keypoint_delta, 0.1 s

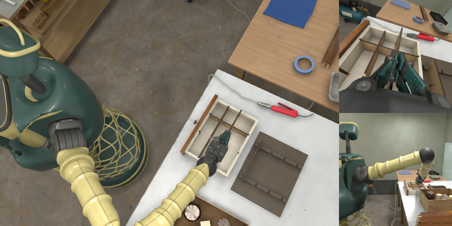R 124 1360 349, 43 58 69, 85 0 -53, 5. Base. Camera 2260, -10 94 33, 99 11 0

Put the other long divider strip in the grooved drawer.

R500504500504501498495501503 B500500500
